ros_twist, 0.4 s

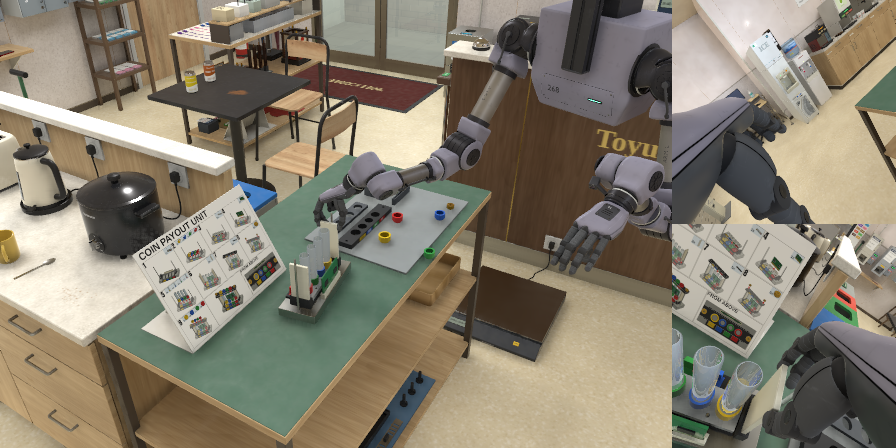R 595 -393 173, 11 5 -99, 38 -92 0, 40, tips 15 18 124, 24 81 126, 5 66 123, -12 43 56, -28 40 51. L 470 293 367, 34 -3 -94, -94 -3 -33, 96, tips 15 12 123, 26 -105 124, 5 -106 125, -16 -106 122, -40 -102 103. Base. Camera 1476 809 1116, -51 -68 -53, -79 61 -3

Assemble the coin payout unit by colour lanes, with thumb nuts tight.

right_twist: {linear: {x: 0.001, y: 0.000, z: -0.025}, angular: {x: 0.00, y: 0.00, z: 0.00}}
right_gripper: {position: 0.025}
right_thumb: {thumb_x: 0.000, thumb_y: 0.000, thumb_z: 0.000}
right_index: {index_x: 0.000, index_y: 0.000, index_z: 0.000}
right_middle: {middle_x: 0.000, middle_y: 0.000, middle_z: 0.000}
right_ring: {ring_x: 0.000, ring_y: 0.000, ring_z: 0.000}
right_little: {little_x: 0.000, little_y: 0.000, little_z: 0.000}
left_twist: {linear: {x: 0.000, y: 0.000, z: 0.000}, angular: {x: 0.00, y: 0.00, z: 0.00}}
left_gripper: {position: 0.096}
left_thumb: {thumb_x: 0.000, thumb_y: 0.000, thumb_z: 0.000}
left_index: {index_x: 0.000, index_y: 0.000, index_z: 0.000}
left_middle: {middle_x: 0.000, middle_y: 0.000, middle_z: 0.000}
left_ring: {ring_x: 0.000, ring_y: 0.000, ring_z: 0.000}
left_little: {little_x: 0.000, little_y: 0.000, little_z: 0.000}
cmd_vel: {linear: {x: 0.000, y: 0.000}, angular: {z: 0.000}}
